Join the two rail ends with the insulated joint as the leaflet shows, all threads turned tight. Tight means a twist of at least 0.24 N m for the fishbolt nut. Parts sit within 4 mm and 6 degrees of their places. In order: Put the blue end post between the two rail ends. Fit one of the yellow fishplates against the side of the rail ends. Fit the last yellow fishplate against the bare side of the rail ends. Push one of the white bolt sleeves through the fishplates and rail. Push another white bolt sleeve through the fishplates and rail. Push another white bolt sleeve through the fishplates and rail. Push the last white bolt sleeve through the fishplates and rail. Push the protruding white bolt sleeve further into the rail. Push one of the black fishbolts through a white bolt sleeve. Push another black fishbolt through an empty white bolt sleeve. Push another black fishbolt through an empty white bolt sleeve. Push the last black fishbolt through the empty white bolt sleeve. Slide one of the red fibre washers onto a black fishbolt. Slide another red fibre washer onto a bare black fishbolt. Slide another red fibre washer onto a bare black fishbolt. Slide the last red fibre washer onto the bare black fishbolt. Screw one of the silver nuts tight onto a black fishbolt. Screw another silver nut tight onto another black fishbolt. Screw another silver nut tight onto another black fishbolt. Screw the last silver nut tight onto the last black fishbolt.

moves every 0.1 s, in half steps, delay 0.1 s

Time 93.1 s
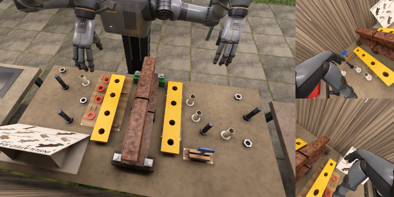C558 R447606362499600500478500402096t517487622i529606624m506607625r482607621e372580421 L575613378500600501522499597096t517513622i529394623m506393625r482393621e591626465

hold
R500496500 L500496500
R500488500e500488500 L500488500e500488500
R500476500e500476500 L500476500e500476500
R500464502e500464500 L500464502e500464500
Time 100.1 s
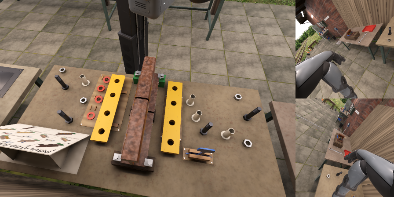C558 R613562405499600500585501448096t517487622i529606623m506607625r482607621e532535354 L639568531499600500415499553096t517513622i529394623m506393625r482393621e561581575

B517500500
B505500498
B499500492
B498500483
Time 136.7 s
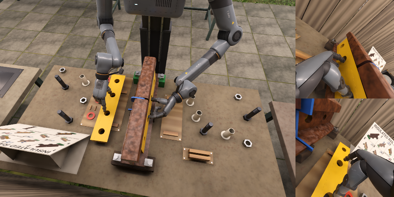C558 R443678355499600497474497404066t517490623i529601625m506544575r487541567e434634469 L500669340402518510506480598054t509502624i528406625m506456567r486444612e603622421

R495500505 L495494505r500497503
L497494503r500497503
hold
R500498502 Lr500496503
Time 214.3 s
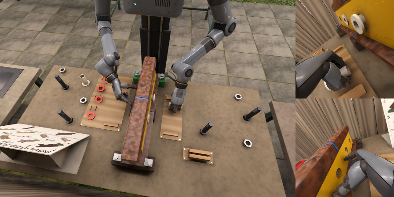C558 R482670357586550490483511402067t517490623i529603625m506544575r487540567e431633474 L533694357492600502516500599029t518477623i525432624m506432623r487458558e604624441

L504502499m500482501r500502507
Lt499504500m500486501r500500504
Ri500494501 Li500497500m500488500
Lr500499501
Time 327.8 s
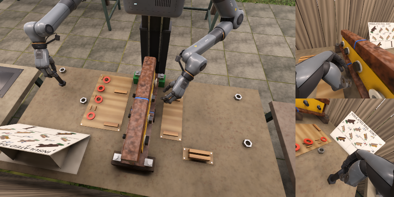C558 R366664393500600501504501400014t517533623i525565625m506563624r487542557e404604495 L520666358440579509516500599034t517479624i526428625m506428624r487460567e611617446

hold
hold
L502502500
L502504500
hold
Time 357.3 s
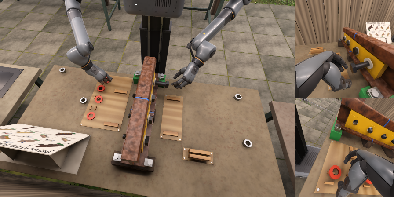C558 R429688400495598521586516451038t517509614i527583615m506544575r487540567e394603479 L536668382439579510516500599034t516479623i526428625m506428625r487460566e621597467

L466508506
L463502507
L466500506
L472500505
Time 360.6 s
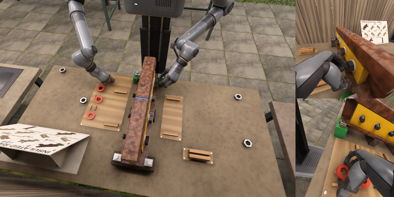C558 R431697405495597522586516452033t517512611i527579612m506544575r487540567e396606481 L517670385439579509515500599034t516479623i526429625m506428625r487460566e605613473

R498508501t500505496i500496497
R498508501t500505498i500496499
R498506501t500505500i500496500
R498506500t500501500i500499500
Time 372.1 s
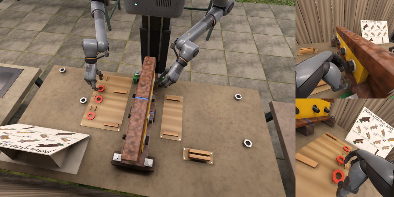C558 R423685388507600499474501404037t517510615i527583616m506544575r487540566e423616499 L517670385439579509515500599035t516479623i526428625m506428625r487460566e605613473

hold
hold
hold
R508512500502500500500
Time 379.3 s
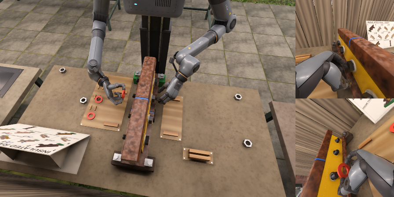C558 R469672361599499486487542410027t517517607i527576609m506545564r487542557e427631475 L513669359439579510516500599034t516479623i526428625m506428625r487460566e605623447

hold
R509500498
R519500497 Li500499500
R533498494500502500500
R539500493
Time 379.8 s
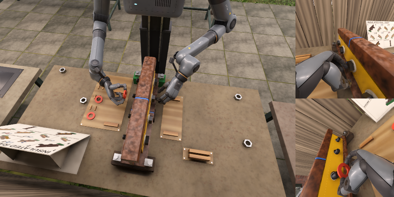C558 R471672361599499486487542410027t517517607i527576609m506545564r487542557e428631474 L513669359439579510516500599034t516479623i526428625m506428625r487460566e605623447

R539500493
R534500494
R526500496
R517500498
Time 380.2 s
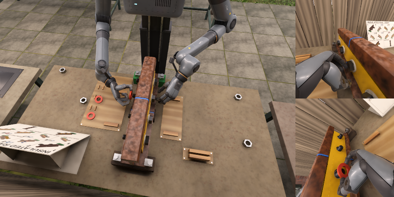C558 R479672359599499485487542410027t517517607i527576609m506545564r487542557e431632474 L513669359439579510516500599035t516479623i526428625m506428625r487460566e605623447

R511500499 Li500501500
R509500498
hold
hold
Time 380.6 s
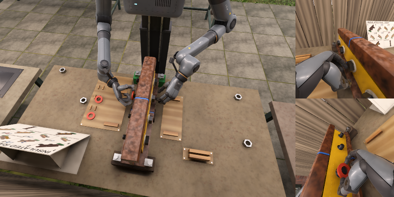C558 R482672359599499485487542410027t517517607i527576609m506545564r487542557e432633473 L513669359439579510516500599034t516479623i526428625m506428625r487460566e605623447

hold
R504500501
R508500500
R513500499 Li500499500
R513500497
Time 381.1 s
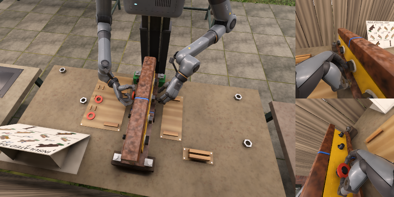C558 R483672359599499485487542410027t517517607i527576609m506545564r487542557e432633473 L513669359439579510516500599034t516479623i526428625m506428625r487460566e605623447

R515500498
R515500498
R513500497
R509500498
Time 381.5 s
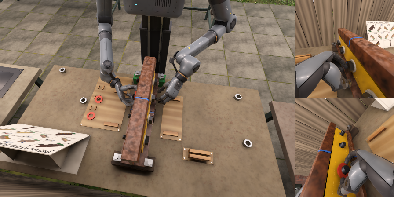C558 R486672358599499485487542410027t517517607i527576609m506545564r487542557e433633473 L513669359439579510516500599034t516479623i526428625m506428625r487460566e605623447

R508500500
R508500500
hold
R508500500500500498500
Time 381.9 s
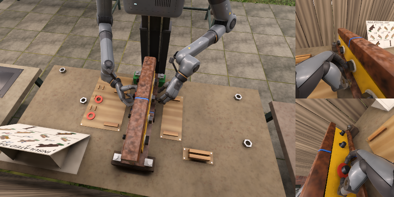C558 R486672358599500485486542410027t517517607i527576609m506545564r487542556e433633473 L513669359439579510516500599034t516479623i526428624m506428625r487460566e605623447

hold
hold
Rt501503499i500496499r500501500
Rt500501500i500499500
Rt500499500i500501500r500499500 Li500500501
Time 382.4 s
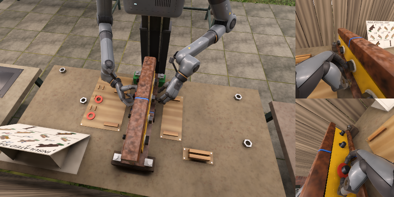C558 R486672358599501484485542410027t517517607i527576609m506545564r486542556e433633473 L513669359439579510516500599034t516479623i526428624m506428625r487460566e605623447

Rt500498500i500501500r500499500
Rt500498500i500502501
Rt500497501i500502502
Rt500493507i500506507m500500502r500500502 L498500500
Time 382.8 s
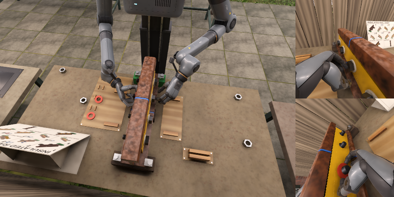C558 R486672358599501484486542410030t517515608i527578609m506545564r487541556e433633473 L513669359439579509516500599034t516479623i526428625m506428625r487460566e605623447

Rt500494506i500504506m500499505r500499504 Li500500499
Rt500495506i500506507m500500506r500499510
Rt500495503i501508505m500500506 L500500500500500502500i500499499
R514498502t500494503i501509504m500500506 Li500499500
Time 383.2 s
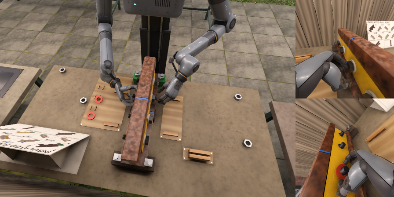C558 R485672358599500484485542411032t518513613i527579615m506544569r487540562e433633473 L513669359440579509515500599034t516479623i526429624m506428625r487460566e605623447

R503496503i501510503
R489496503t499495502i501510503m500500503r500500501
R466496506 Li500499500
R440496507499496504500t500501499i500500499m500500501
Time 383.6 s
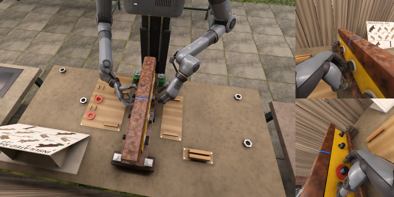C558 R483671359599499484486542410043t517507616i528588619m506544574r487540566e433633473 L514669359439578509515500599034t516479623i526428624m506428625r487460566e605623447

R430496509496490509500i500495497
R428496508490484516500t500502498i499494497 Li500501500
R420496506485476527500t500501499 L500500500
R412496504480468536500 L500500500
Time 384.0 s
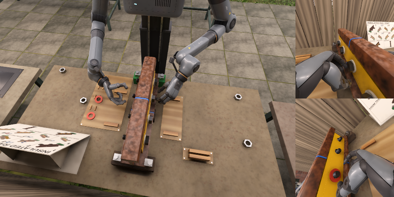C558 R468671361599508493490537407039t517509614i527584616m506544575r487540566e426631473 L513669359439579509515500599035t516479623i526428624m506428625r487460566e605623447

R404496504479462542500
R402496504477458544500
R406500503476456545500
R417506503476456547500
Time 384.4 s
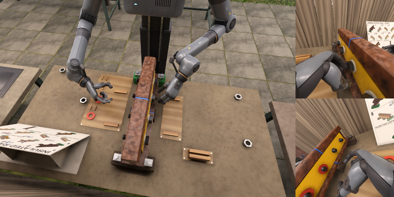C558 R447672363591539516509520402038t517509614i527583616m506544575r487540566e412626466 L513669359439579509515500599034t516479623i526428624m506428625r487460566e605623447

R429510505475456549500 Li500499500
R439516503475456549500
R450522502475456549500 Li500499501
R460526502476456547500
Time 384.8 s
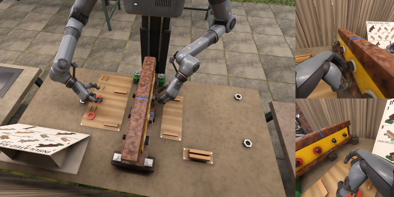C558 R430677364558575532539510408038t517509614i527583616m506544575r487540566e401619456 L513669359439579509515500599034t516479623i526428624m506428625r487460566e604623447

R471530501476456547500
R477532500476458547500
R481534501477460544500
R485532500479464540500
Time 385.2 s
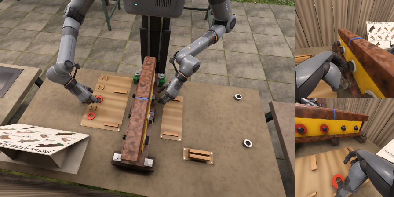C558 R423684364519594529563511423038t517509614i527583616m506544575r487540566e398616453 L513669359439579509515500599034t516479623i526428625m506428625r487460566e605623447

R492524500484474529500
R496514501489484518500
R498508501496492509500
hold
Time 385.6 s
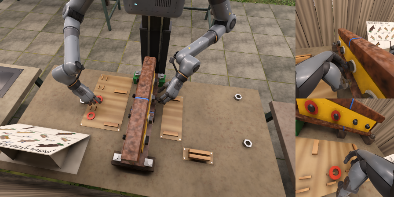C558 R421688364500597522571516431038t517509614i527583616m506544575r487540566e398615454 L513669359439579509515500599034t516479623i526428625m506428625r487460566e605623447

Li500498499
hold
R500500502
R506508508 L500500500
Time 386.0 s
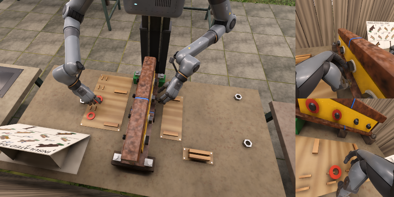C558 R421688364500597523571516431038t517509614i527583616m506544575r487540566e398615453 L513669359439579509515500599035t516479623i526428624m506428625r487460566e604623447

R514518516
R516528519
R511534515500502498500 Li500500501
R506532508
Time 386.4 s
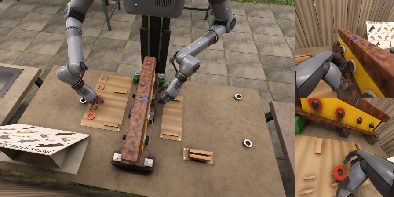C558 R424693368500597523571516431038t517509614i527583616m506544575r487540566e399617456 L513669359439579509515500599035t516479623i526427624m506428625r487460566e605623447

R503524503
R500512498
hold
hold
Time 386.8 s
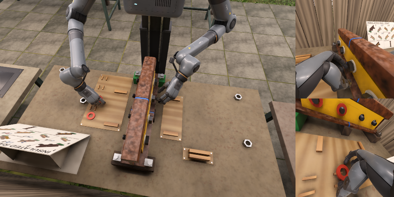C558 R424696368501597523571515431038t517509614i527582616m506544575r487540566e400618455 L513669359439579509515500599035t516479623i526427625m506428625r487460566e605623447

hold
R498504501t500506494i500496493
R500506502 Li500501500
R500508502i500496495
R500508502t500504498i500495499
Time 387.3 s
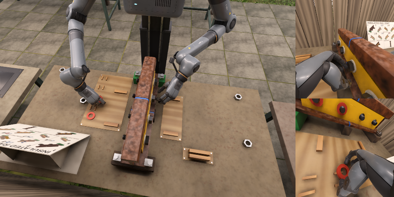C558 R424697368501597523571516431030t517515609i527578609m506544575r487540566e401618455 L513669359439579509515500599035t516479623i526428625m506428625r487460566e605623447

R500506502t500504499i500495500
R500504502t500505499
Rt500501499i500499499
R500502500t501503499i500496498m500500498r500500498
R500502500t501504499i500495498m500500497r500500497
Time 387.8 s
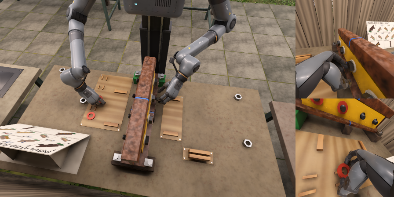C558 R424698368501597523571516431027t517517607i527576609m506544575r487540566e401618455 L513669359439579509515500599034t516479623i526428625m506428625r487460566e605623447

hold
Rm500500497r500500497 Li500500499
Rt500504500m500500497r500500497
R500496500m500500497
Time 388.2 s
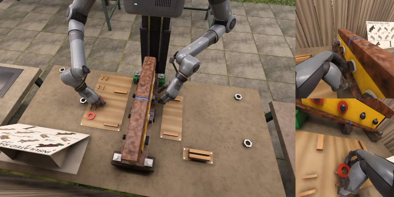C558 R424698368501597523571516431026t517517607i527575608m506544571r487540562e401618455 L513669359439579509515500599034t516479623i526428624m506428625r487460566e605623447

R500492498m500500497r500500497
R500486498 Li500500501
R500480498m500500497r500501497
R500474500 Li500499501
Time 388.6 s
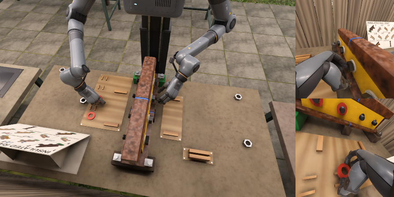C558 R424696368501597523571516431026t517517608i527575608m506544568r487540560e401618455 L513669359439579509515500599034t516479623i526428624m506428625r487460566e605623447

R500470498m500500497r500501498
R500470500
R500472500
R500484500m500501498r500501499
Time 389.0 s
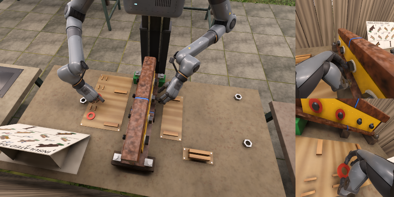C558 R424689368501597523570516431026t517517608i527575608m506544565r487541557e398616457 L513669359439579509515500599034t516479623i526428625m506428625r487460566e605623447

R500494500
Li500499500
hold
L502500500
L513494497
